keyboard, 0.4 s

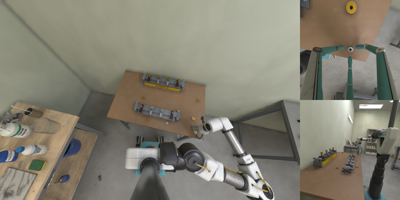R 400 999 144, 0 100 0, 87 0 -49, 44, tips 0 -28 199, 24 14 199, -25 14 199. Base. Camera 1025, -1 91 41, 100 1 0

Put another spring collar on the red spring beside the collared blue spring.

> x1
